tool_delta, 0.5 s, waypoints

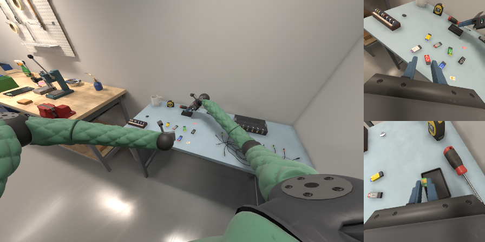R 46 619 920, -63 72 30, 45 2 89, 14. L -104 554 552, -11 57 81, 99 0 14, 36. Camera 682, 0 63 78, 100 0 0

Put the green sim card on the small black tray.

R492526512487498510496 L500500501500500500500
